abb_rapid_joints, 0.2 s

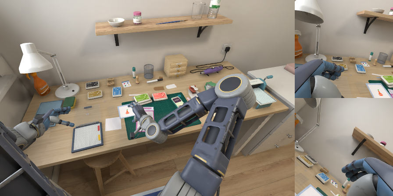R joints 55 65 59 147 -13 -69 -42, 652 -68 875, 60 30 -74, 76 6 65, 68, tips 12 -1 104, 18 80 105, 3 80 105, -10 79 103. L joints 32 21 -5 133 97 61 -83, 618 202 971, 22 -82 -53, -97 -25 -1, 81, tips 13 10 103, 18 -89 104, 3 -89 105, -11 -90 102. Torso joints 468. Camera 142 -21 1464, 70 -18 -69, -25 -97 0
T_ROB_R: MoveAbsJ [54.9,64.5,59.0,146.8,-12.9,-68.9,-42.2], vmax, fine, tool0;
T_ROB_R: g_MoveTo 68.4;
T_ROB_R: Set_thumb [12.5,-1.2,104.4];
T_ROB_R: Set_index [17.6,79.9,105.4];
T_ROB_R: Set_middle [2.8,79.7,105.0];
T_ROB_R: Set_ring [-10.5,79.4,102.6];
T_ROB_L: MoveAbsJ [32.2,21.2,-4.9,133.1,97.2,61.3,-82.7], vmax, fine, tool0;
T_ROB_L: g_MoveTo 80.6;
T_ROB_L: Set_thumb [12.6,10.3,103.3];
T_ROB_L: Set_index [17.8,-89.0,104.3];
T_ROB_L: Set_middle [3.3,-89.5,105.3];
T_ROB_L: Set_ring [-10.6,-90.1,102.1];
Set_torso [467.9];

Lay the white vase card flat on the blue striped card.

Stop;
